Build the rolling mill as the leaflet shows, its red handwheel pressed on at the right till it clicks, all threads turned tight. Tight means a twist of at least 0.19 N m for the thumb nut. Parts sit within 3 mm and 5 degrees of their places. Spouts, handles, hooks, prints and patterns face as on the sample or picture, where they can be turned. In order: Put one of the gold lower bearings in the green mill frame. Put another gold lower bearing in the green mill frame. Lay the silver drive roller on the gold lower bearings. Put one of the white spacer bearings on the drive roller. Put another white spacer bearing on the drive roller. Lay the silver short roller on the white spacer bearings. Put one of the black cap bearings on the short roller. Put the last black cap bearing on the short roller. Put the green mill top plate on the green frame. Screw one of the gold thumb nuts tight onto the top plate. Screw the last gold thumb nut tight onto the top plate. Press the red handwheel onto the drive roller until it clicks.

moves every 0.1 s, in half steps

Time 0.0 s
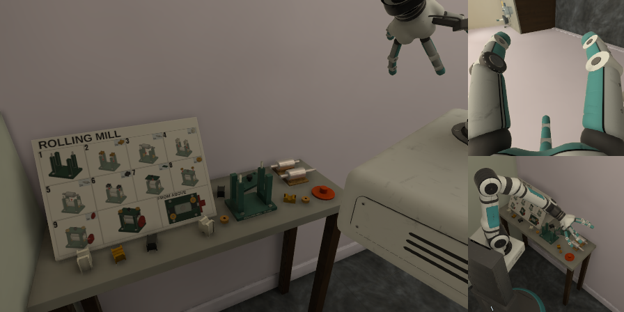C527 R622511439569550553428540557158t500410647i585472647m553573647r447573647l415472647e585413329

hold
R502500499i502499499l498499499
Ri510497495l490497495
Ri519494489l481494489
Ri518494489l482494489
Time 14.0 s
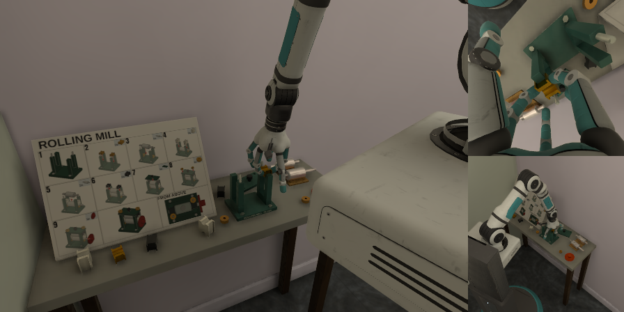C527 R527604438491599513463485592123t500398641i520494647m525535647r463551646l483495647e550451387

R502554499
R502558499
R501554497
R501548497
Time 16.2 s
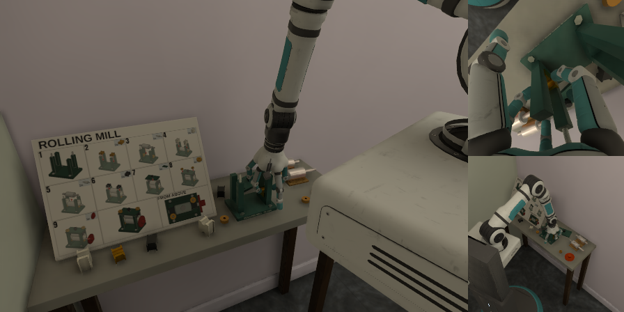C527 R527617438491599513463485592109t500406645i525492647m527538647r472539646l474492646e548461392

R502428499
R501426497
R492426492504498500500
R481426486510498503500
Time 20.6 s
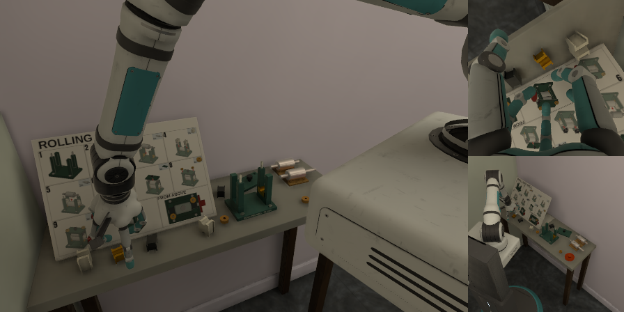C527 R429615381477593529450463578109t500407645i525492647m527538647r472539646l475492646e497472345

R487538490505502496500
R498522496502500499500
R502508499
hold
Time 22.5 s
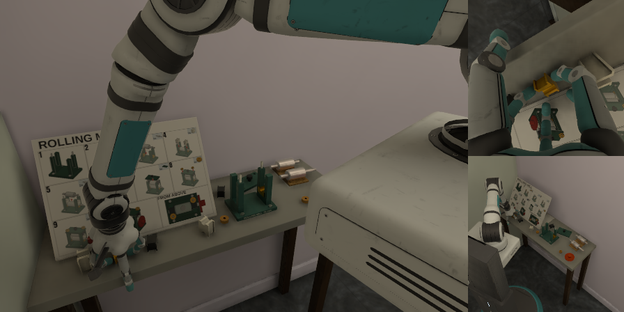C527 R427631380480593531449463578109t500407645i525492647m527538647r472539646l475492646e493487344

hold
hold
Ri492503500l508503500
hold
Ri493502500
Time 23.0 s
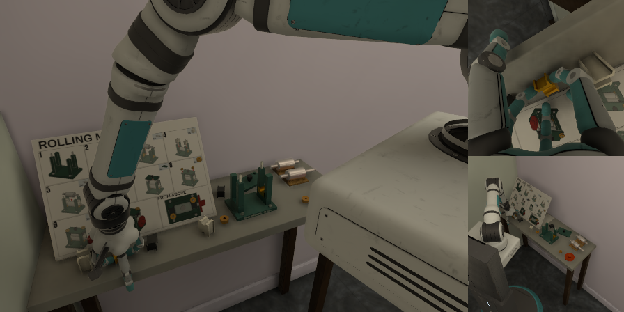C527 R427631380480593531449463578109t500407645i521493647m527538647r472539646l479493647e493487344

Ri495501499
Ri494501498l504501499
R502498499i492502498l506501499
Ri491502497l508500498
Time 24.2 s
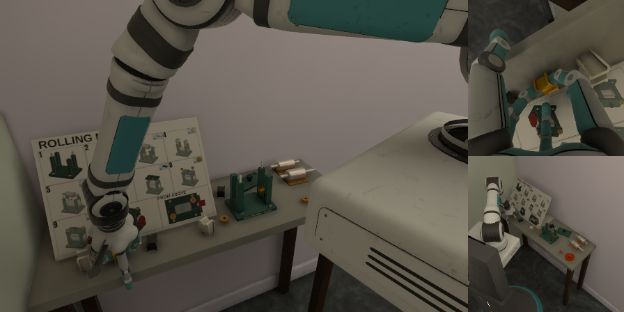C527 R427628380480593531449463578109t500407645i520494647m527538647r472539646l483493647e493484344

R509428501498500501500
R525418503490498506500
R543422504483496511500
R542444507486496512500
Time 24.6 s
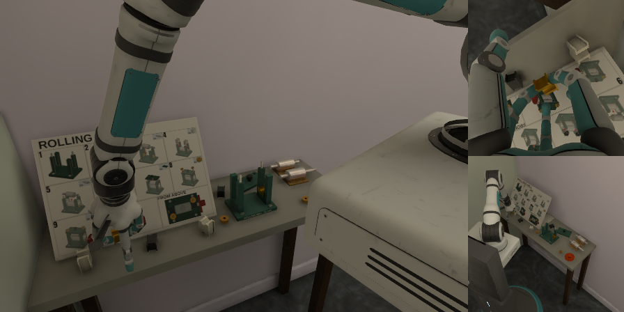C527 R431612380475594525450466579109t500407645i520494647m527538647r472539646l483493647e499468346

R530470505491498510500
R522484502494498507500
R522486500496500506500
R522482502496500506500
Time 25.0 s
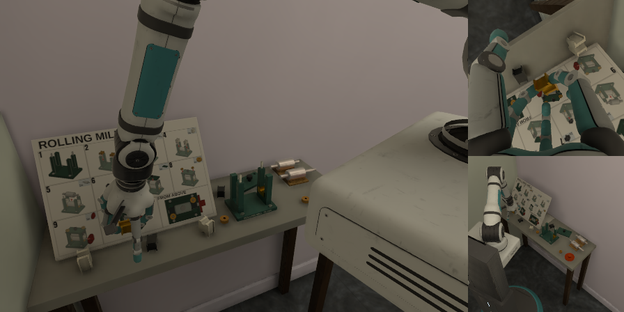C527 R436608381469593520451467580109t500407645i520494647m527538647r472539646l483493647e503461349

R523482503496498506500
R524484501494498507500
R523484499494500507500
R526482500497500508500
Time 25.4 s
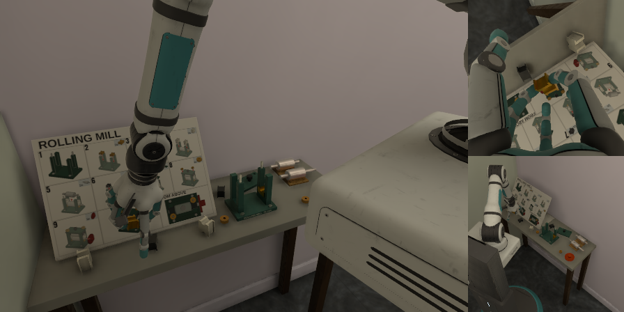C527 R440604381464592516452467581109t500407645i520494647m527538647r472539646l483493647e507457351

R532482504499500509500
R535482507503500512500
R535478507505502511500
R535478507504502509500
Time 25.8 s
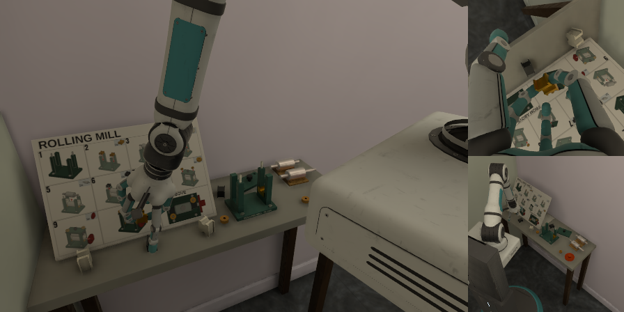C527 R446600382458589516455463581109t500407645i520494647m527538647r472539646l483493647e511452352

R535478507504500509500
R553470513510500513500
R576458521519504516500
R589456526529504512500
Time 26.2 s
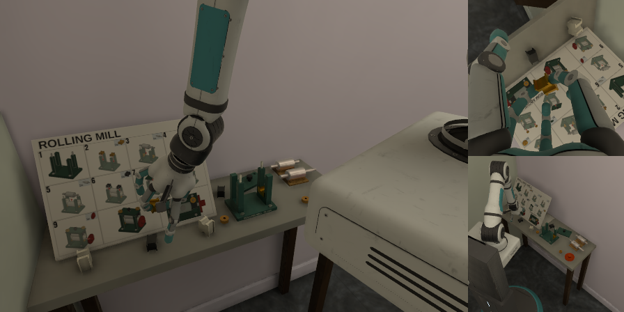C527 R457594385450583524459453578109t500407645i520494647m527538647r472539646l483493647e518445354

R588458531533504502500
R582460536532506489500
R580464541527508480500
R579466550518510475500
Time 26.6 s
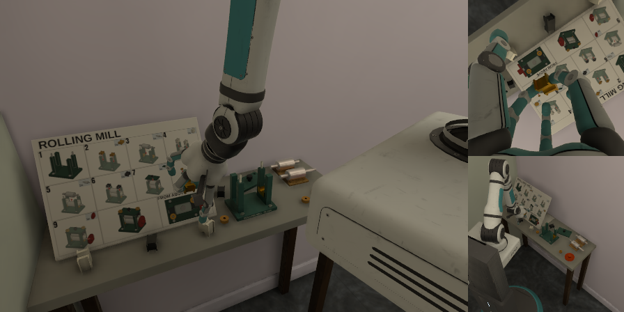C527 R474586392454578542460439568109t500407645i520494647m527538647r472539646l483493647e525438352

R579468556509512470500
R576472564499516472500
R572478570491518478500
R560486573486516486500
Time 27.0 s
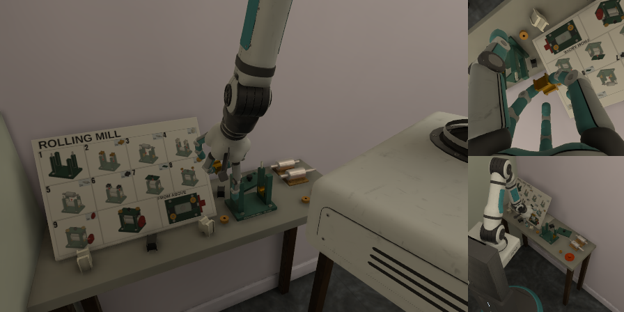C527 R493580407477584548455446571109t500407645i520494647m527538647r472539646l483492647e535431354

R549496573484514493500
R542510571483514496500
R535530570482512499500
R525550561483508501500
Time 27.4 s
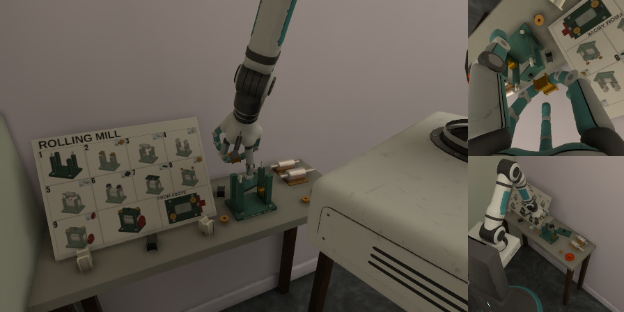C527 R503583423484591539461458582109t500407645i520494647m527538647r472539646l483492647e540434364

R514568535489504500500
R505568511496502500500
R500550500
R501528497
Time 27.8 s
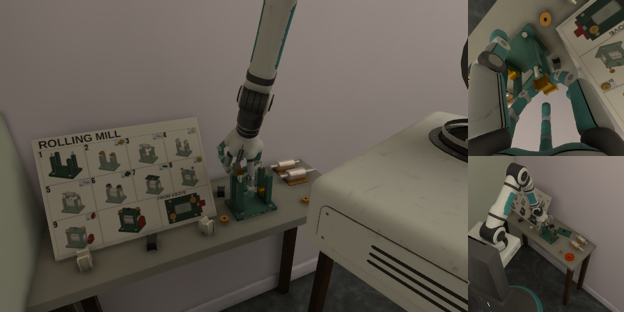C527 R504597428485593534463463585109t500407645i520494647m527538647r472539646l483492647e537445374

R503510497
hold
hold
hold
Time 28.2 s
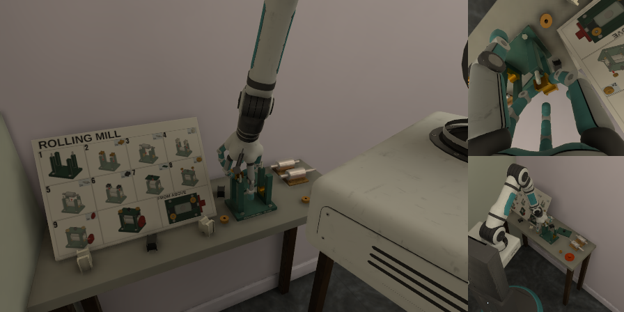C527 R504598428485593534463462585109t500407645i520494647m527538647r472539646l483492647e536446375

R504502498507496501500
R504506498514494503500
R503510497514494503500
R503516497512494504500
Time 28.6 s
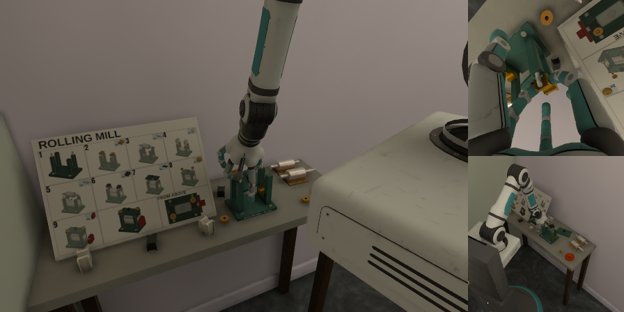C527 R504600428482590541460456580109t500407645i520494647m527538647r472539646l483492647e535447375

R503530497
R502540499
R502552499
R502560499
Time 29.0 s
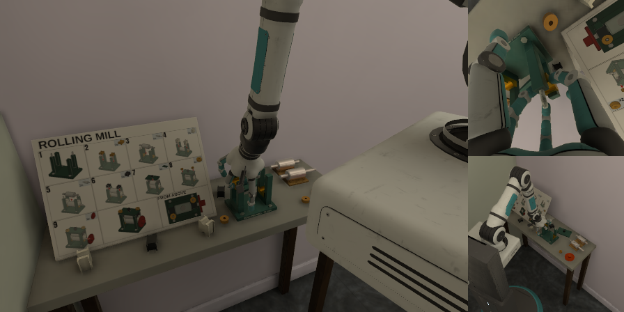C527 R504609427481588543459453578109t500407645i520494647m527538647r472539646l483492647e532455380

R504558498
R504550498
R502534499
R502520499
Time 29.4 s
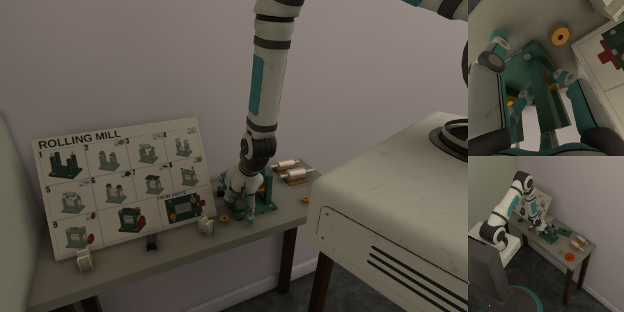C527 R504620427481588543459453579109t500407645i520494647m527538647r472539646l483492647e528465384

R502508499
hold
hold
Rt500511501i508497499m497495500r504495500l492497500
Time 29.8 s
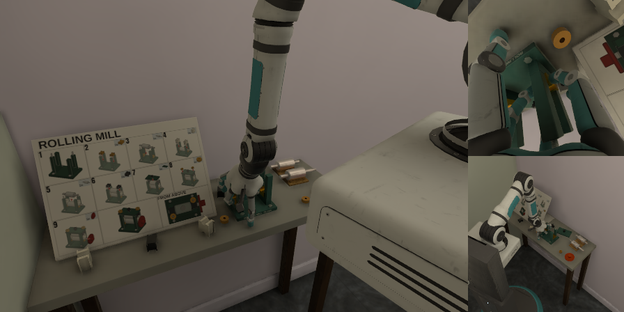C527 R504621427481588543459453578109t500407646i520494647m527538647r473538646l483492647e528466384

Ri514495503l488496502
Rt500512501i518494505m497496500r503495500
Rt500513500i518494504l486496502
Ri519494503l487497501
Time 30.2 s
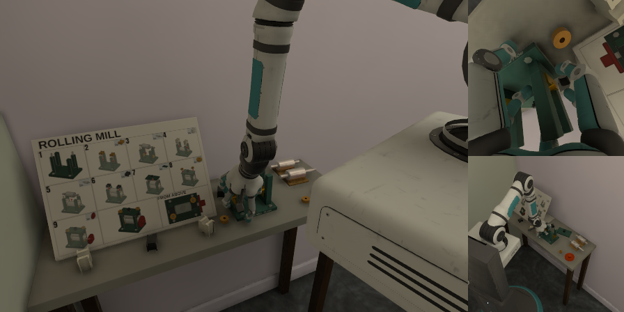C527 R504621427481588543459453578089t500424647i539487651m524533647r476533646l469488649e528466384

Ri519494502l487498501
Ri519494501l487497500
Ri519494499l487497500
Ri520494498l487496499
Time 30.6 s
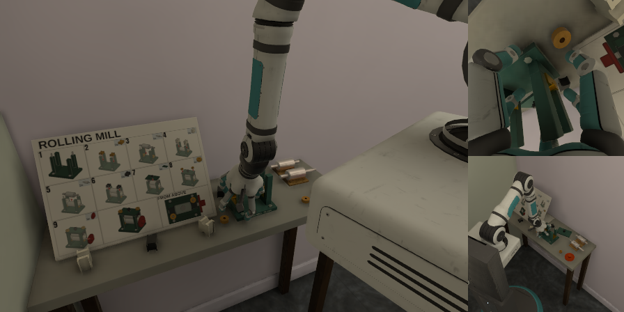C527 R504621427481588543459453578086t500428647i561480652m524533647r476533646l454484650e528466384

Ri519494496l487496499
Ri519494495l487496498
Ri519494494l487496498
R502496499i519494492l490497498
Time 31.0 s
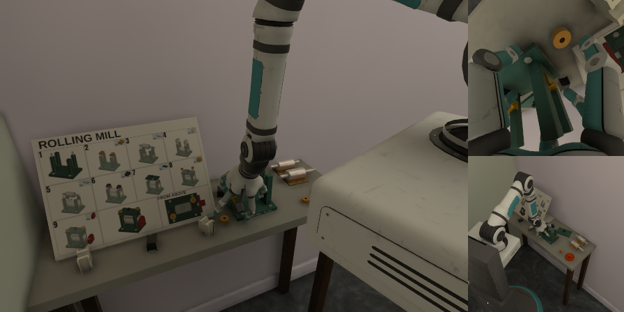C527 R504621427481588543459453578086t500428647i585473647m524533647r476533646l439480648e528466384

R502488499i517494492
R502478499i513495492
R503458501i512496492
R503436501
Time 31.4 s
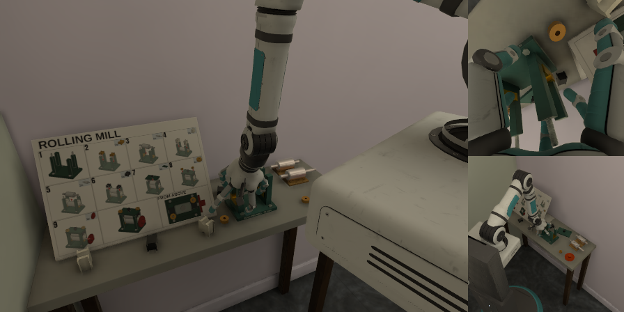C527 R504615427481588543459453578086t500428647i601467638m524533647r476533646l434478647e529462383

R502420499
R502412499
R502418499
R502430499
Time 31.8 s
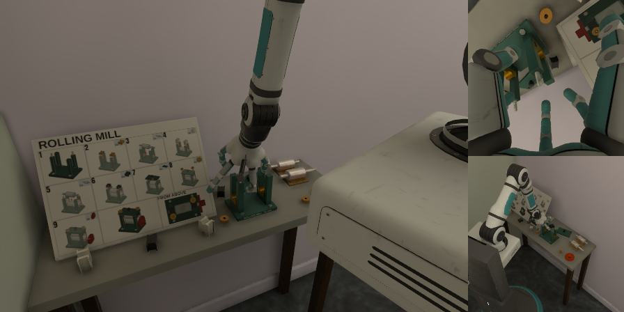C527 R504597427481588543459453578086t500428647i604466636m524533647r476533646l434478647e535447375

R502450499
R502470499
R503486501
hold
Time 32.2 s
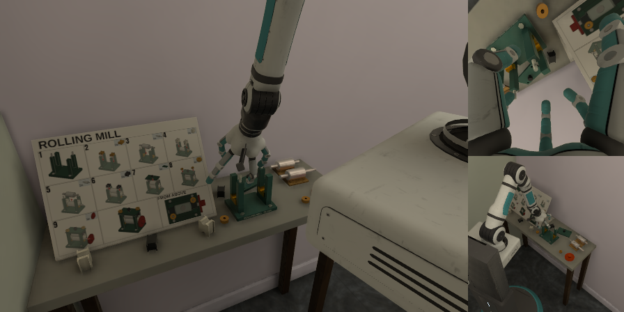C527 R504591427481588543459453578086t500428647i604466636m524533647r476533646l434478647e538441371

hold
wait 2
R504488500503500501500t500506500i509497494m499499500r501499500l477493497
R510476504505502502500t500509500l453485482
R525464518510504503500t500512500
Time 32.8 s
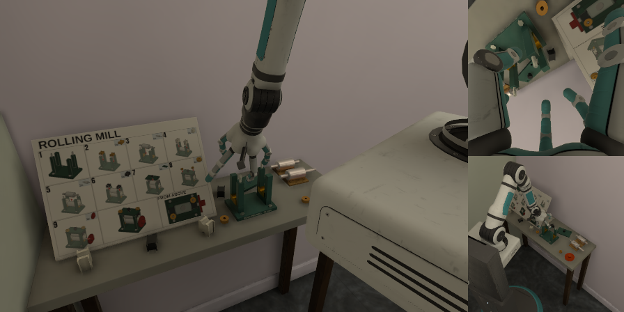C527 R505589428481587545460451578082t500433647i610464631m524532647r477532646l413472644e539439370

R542458535513504501500t500512500
R562464550515506500500t500510500
R573474563517508499500t500509500
R578488568519510499500t500509500
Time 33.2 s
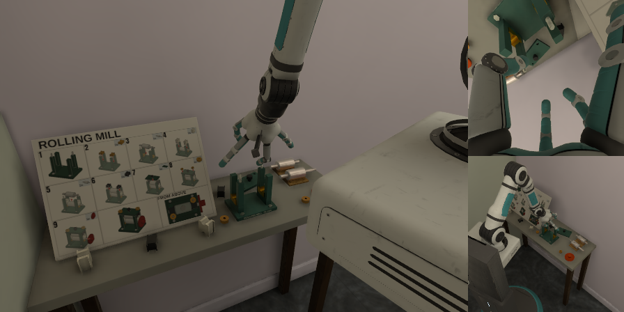C527 R517582438483582555464443574072t500446647i612463629m523532647r477532646l388464629e547436371

R580498569516510498500t500510500
R579508567512510497500t500511500
R578514568506510498500t500504499m498497499r502497499l500500501
R575522567493510499500t500513496i496501504m492489496r508489496l502501502
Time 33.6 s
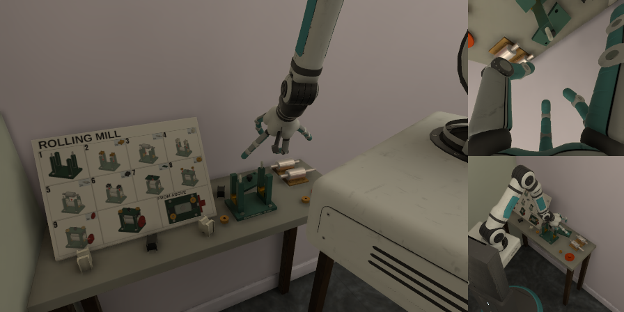C527 R534583454488577563468437571064t500458647i612463629m523532646r477531646l387463629e555440379

R574530565481508497500t500502500i501500500m500501500r500501500l500500501
R567536559472506496500t500507499i499500501m498497500r502498500l501500501
R559540554467504498500t500497502i501500498m504506502r496506502l499499499
R552546548464502497500l499500499
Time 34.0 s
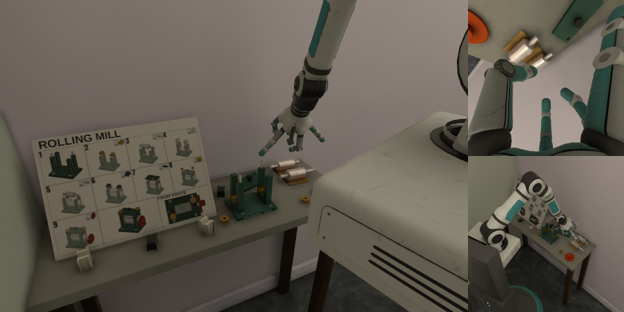C527 R548591467492588547470453583055t500464646i611464631m520528646r480529646l388463630e563448388

R547554541464500496500i503499497
R540558533465498495500
R532562526467496494500i504499496
R523562519470496495500i503499497
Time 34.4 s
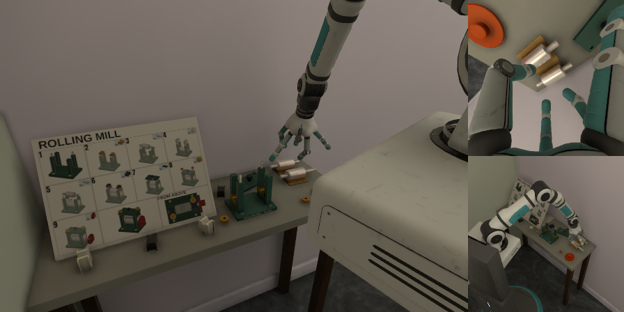C527 R557605474495597522468478592062t500461647i611464631m523532646r477532646l387464629e568463398

R513560512474496495500
R506546504483496496500i503499497
R502530499
R501514497
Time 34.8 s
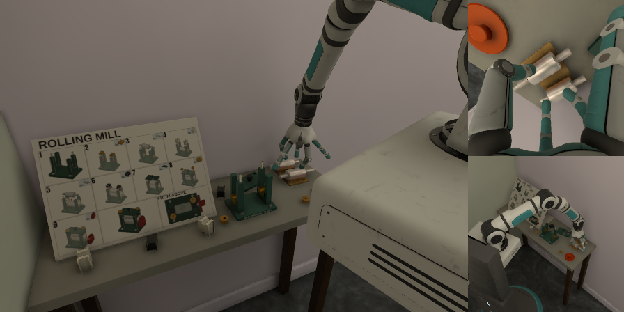C527 R559616476497600508465491593062t500461647i611464631m523532646r477532646l387464629e568476403

R501502497500500500500
hold
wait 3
R499498498
R497498497
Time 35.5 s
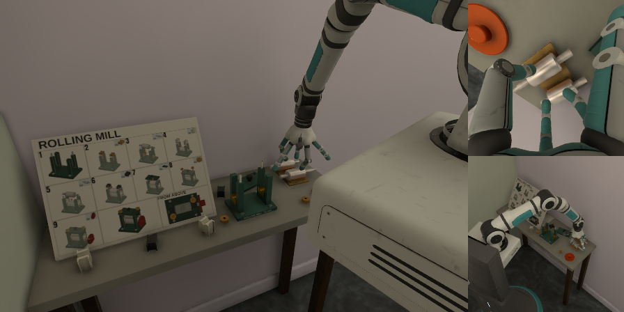C527 R559616476497600508465491593062t500461647i612464630m523532646r477532646l387464629e568477404

hold
hold
hold
R501506497
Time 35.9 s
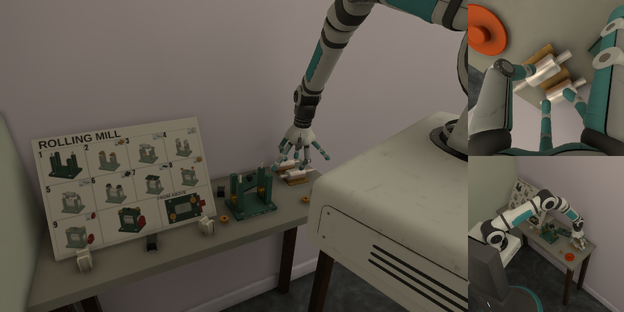C527 R559616476497600508465491593062t500461647i612464630m523532646r477532646l387464629e568477404

R501516497
R501526497
R502534499
R501536497
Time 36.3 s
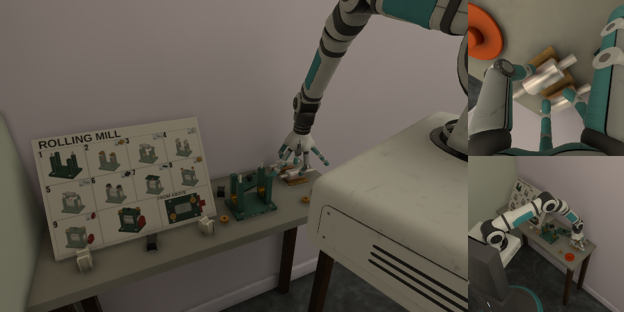C527 R559623476497600508465492593062t500461647i612464630m523532646r477532646l387464629e568482405

R501530497
R501522497
R502516499
hold
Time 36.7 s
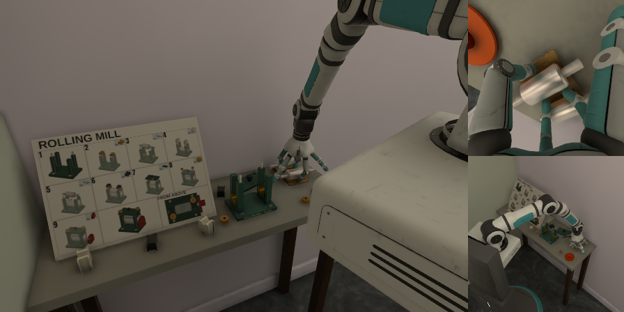C527 R559628476497600508465492593062t500461647i612464630m523532646r477532646l387464629e568487406

R499500498
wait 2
Rt500502500i501500499m499499500r500499500
Rt500505500m498496500r502496500
Rt500505500
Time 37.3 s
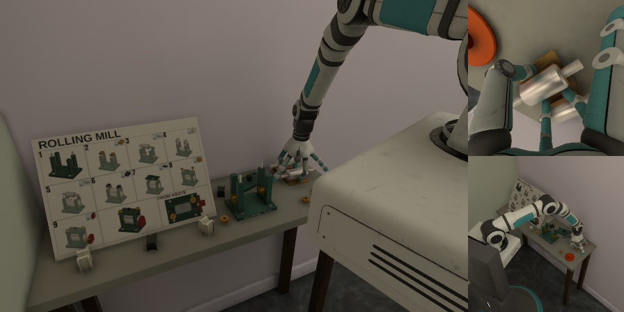C527 R559628476497600508465491593059t500463647i611464631m522531646r478531646l387464629e568487406

Rt500505500i502499498m497496500r502497500
Rt500501500m497496500r503497500
Rr503497500
Rm497496500r503497500
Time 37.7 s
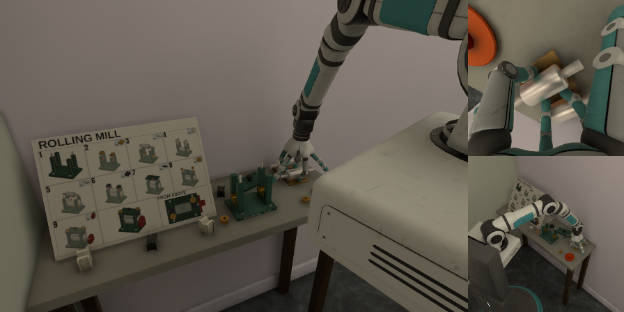C527 R559628476497600508465491593051t500465647i611464631m519526646r481527646l387464629e568487406

Rm497496500r502496500
Rm497496500r502496500
Rm497496500r502496500
Rm497496500r503497500
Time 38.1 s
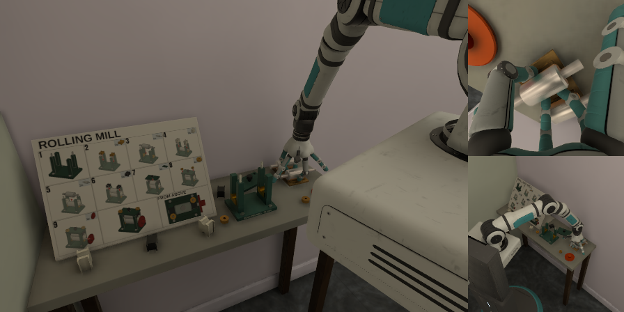C527 R559628476497600508465491593044t500465647i612464630m516522647r483523646l387464629e568487406

Rm497496500r503497500
Rm497496500r503497500
Rm500499500r503496500
Rr503496500
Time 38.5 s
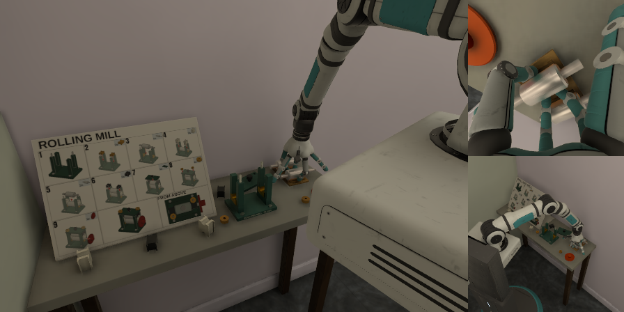C527 R559628476497600508465491593039t500465647i612464630m514519647r486520647l387464629e568487406

Rt500502499m499498499r500499500
Rt500514495i499500500m492489494r506491495l503501503
Rt500527487i497501503m486480487r512483488l506502505
Rt500534480i494502505m482475481r516476481
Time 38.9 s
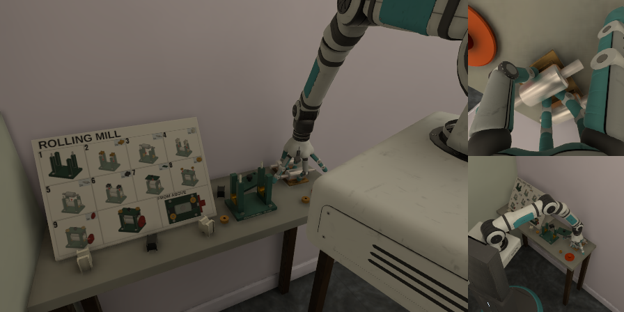C527 R559629476497600508465491593033t500467646i608465633m510517646r490517645l391465632e568487406

Ri494502505m485476483r514477483l506502505
Ri494502505m488476483r512477484l506502505
Ri494502505m490475484r510477485l506502505
Rt500532481m491475484l506502504
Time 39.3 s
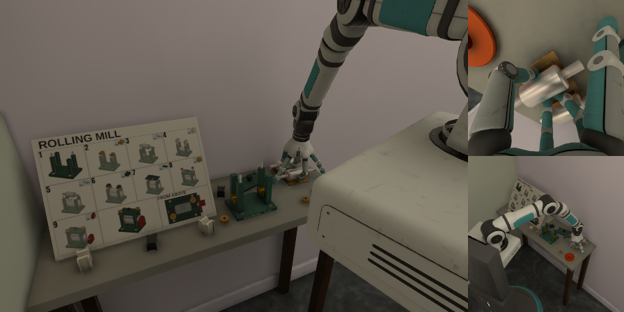C527 R559629476497600508465491593031t500468646i602467639m508517645r491517645l397467638e568487406

Rl506502504
Rm492474484r509476485l507502504
R501492497l507502504
R501490497l507502504
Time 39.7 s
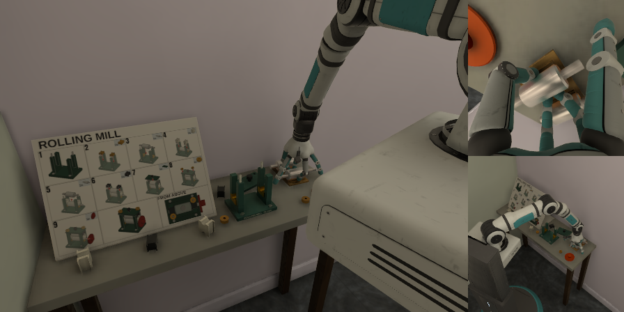C527 R559628476497600508465491593031t500468646i600467640m508517645r491517645l405469642e568487406

Rr508476484l506502503
Rm493474483l505501502
Rr507475485
hold
R499486498m494474484r506475485
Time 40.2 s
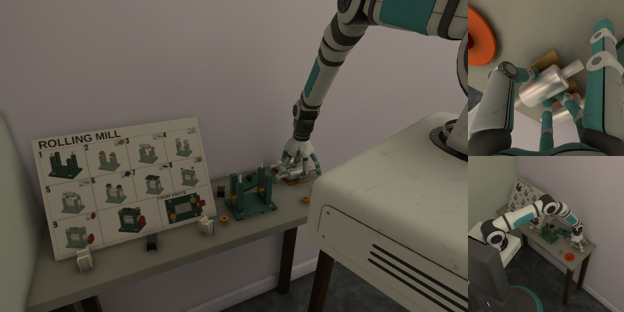C527 R559628476497600508465491593031t500468646i600467640m508517645r491517645l411471645e568487406

R499474498
R498456496503502501500
R497436493507504501500
R492412486516504502500m495473485r505475486
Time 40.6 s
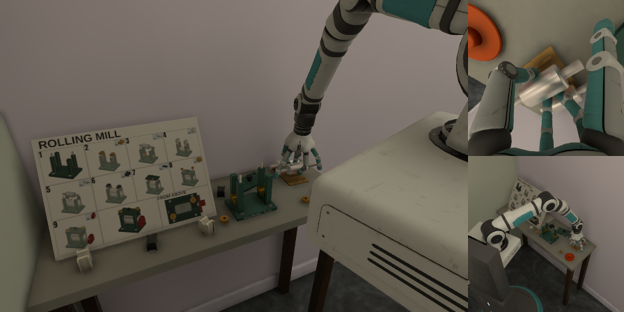C527 R559620475496599511466489594031t500468646i600467640m508517645r491517645l411471645e568479404

R479398476523506503500
R468396464528508506500
R457404453531506507500m496473485r504475486
R449414445531502507500
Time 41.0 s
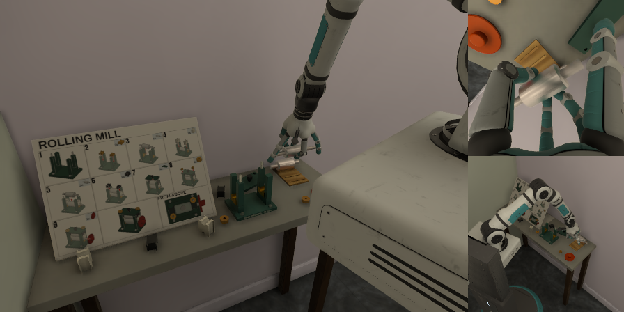C527 R552599469494595532472468590030t500467646i600467640m509516645r491516645l411471645e565455394

R443424439531500507500
R436436433530498509500m497473485r503476486
R432448429531494511500
R426460426529492512500
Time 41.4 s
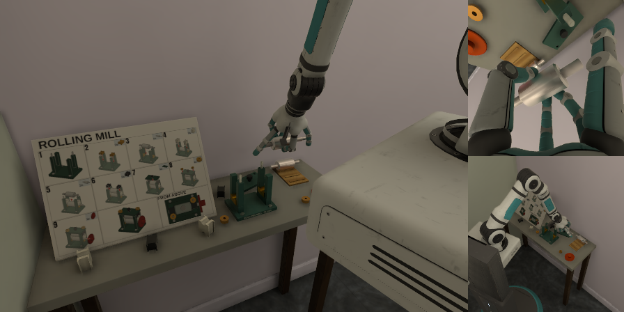C527 R538586456487584553473446580030t500467646i600467640m509515645r491516645l411471645e559441381

R423474423527490513500t500534480m498474485r502476487
R423494423525488514500
R428518426523486514500
R440540438521488513500m499474486r501476487
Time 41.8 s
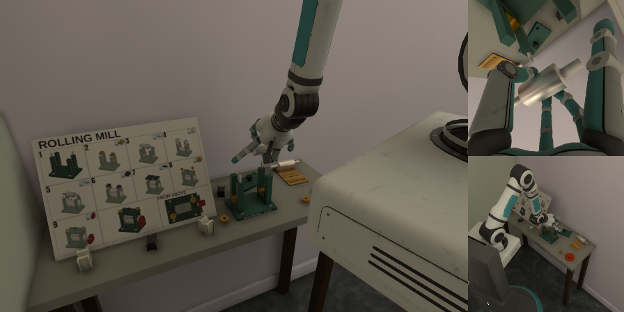C527 R523584442477572565473431567030t500466646i600467640m509515645r491515644l411471645e548441377

R458560457515492509500
R479564474509496505500
R494548490m500475487r500477488
R501526497
